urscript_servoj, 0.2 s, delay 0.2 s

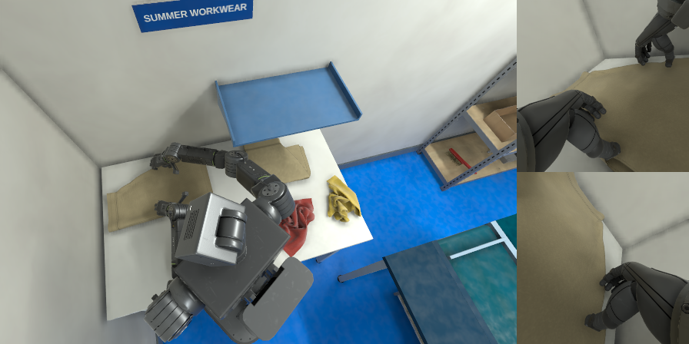R joints 54 19 -63 53 57 -40 -25, 670 -115 29, 18 -15 -97, 66 75 1, 51, tips 13 7 105, 18 72 106, 3 71 105, -11 72 102, -23 73 91. L joints 11 0 -41 98 -28 -78 79, 490 -6 31, 21 -24 -95, -85 -52 -6, 51, tips 13 -8 104, 18 -71 106, 4 -71 106, -11 -72 102, -23 -73 92. Torso joints 776. Base. Camera -60 87 1214, 28 -38 -88, -74 -67 6
servoj([0.9431, 0.3263, -1.0944, 0.9212, 0.9906, -0.7049, -0.4405]) # right
rq_move(93) # right
set_thumb([0.013, 0.007, 0.105]) # right
set_index([0.018, 0.072, 0.106]) # right
set_middle([0.003, 0.071, 0.105]) # right
set_ring([-0.011, 0.072, 0.102]) # right
set_little([-0.023, 0.073, 0.091]) # right
servoj([0.1837, -0.0072, -0.7209, 1.7042, -0.4818, -1.3658, 1.3757]) # left
rq_move(93) # left
set_thumb([0.013, -0.008, 0.104]) # left
set_index([0.018, -0.071, 0.106]) # left
set_middle([0.004, -0.071, 0.106]) # left
set_ring([-0.011, -0.072, 0.102]) # left
set_little([-0.023, -0.073, 0.092]) # left
set_torso([0.776])
set_base([0.000, 0.000, 0.0000])

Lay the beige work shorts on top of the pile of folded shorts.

servoj([0.9298, 0.3083, -1.0839, 0.8685, 1.0279, -0.6688, -0.4968]) # right
set_index([0.018, 0.071, 0.106]) # right
set_little([-0.023, 0.073, 0.092]) # right
servoj([0.1830, -0.0128, -0.7287, 1.6498, -0.5060, -1.3225, 1.4053]) # left
rq_move(92) # left
set_thumb([0.012, -0.008, 0.104]) # left
set_little([-0.023, -0.073, 0.091]) # left
set_base([0.000, 0.000, 0.0004])
